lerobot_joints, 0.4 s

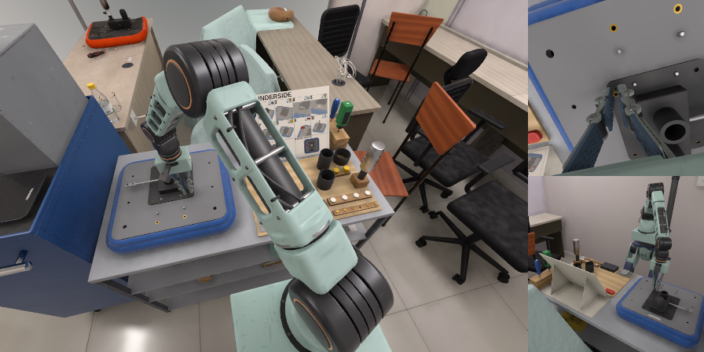R joints -24 52 10 86 -12 44 38, 521 285 105, 0 0 -100, -1 100 0, 9. Torso joints 392. Base. Camera -6 117 772, 61 -14 -78, -23 -97 0
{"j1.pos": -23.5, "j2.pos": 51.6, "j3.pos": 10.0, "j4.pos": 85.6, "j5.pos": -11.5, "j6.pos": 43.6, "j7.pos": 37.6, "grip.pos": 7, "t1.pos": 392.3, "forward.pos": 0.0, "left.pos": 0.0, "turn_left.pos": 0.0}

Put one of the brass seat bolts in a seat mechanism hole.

{"j1.pos": -23.7, "j2.pos": 52.7, "j3.pos": 9.6, "j4.pos": 86.1, "j5.pos": -11.8, "j6.pos": 41.3, "j7.pos": 37.8, "grip.pos": 0, "t1.pos": 392.3, "forward.pos": 0.0, "left.pos": -0.2, "turn_left.pos": 0.0}
